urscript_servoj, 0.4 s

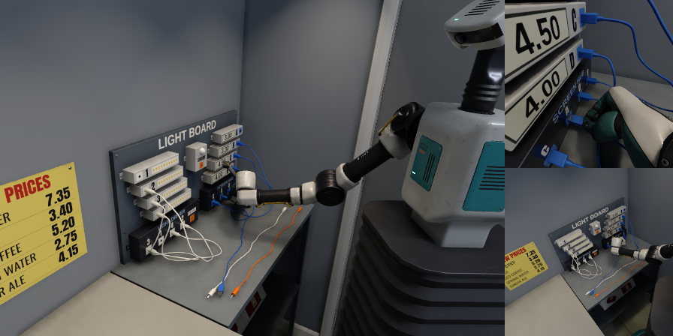R joints 26 23 49 -30 -65 134, 500 -592 46, 50 -29 -81, -50 -86 0, 0, tips 14 46 122, 16 54 126, 7 43 70, -10 41 63, -21 39 56. Torso joints 457. Base. Camera 515 673 701, -8 -92 -38, -100 6 6
servoj([0.4542, 0.4008, 0.8563, -0.5229, -1.1367, 2.3471])
rq_move(255)
set_thumb([0.014, 0.046, 0.122])
set_index([0.016, 0.054, 0.126])
set_middle([0.007, 0.043, 0.070])
set_ring([-0.010, 0.041, 0.063])
set_little([-0.021, 0.039, 0.056])
set_torso([0.457])
set_base([0.000, 0.000, 0.0000])

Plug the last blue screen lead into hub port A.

servoj([0.5481, 0.3849, 0.7024, -0.5678, -1.0566, 2.3728])
set_thumb([0.016, 0.046, 0.123])
set_index([0.018, 0.045, 0.123])
set_middle([0.007, 0.043, 0.069])
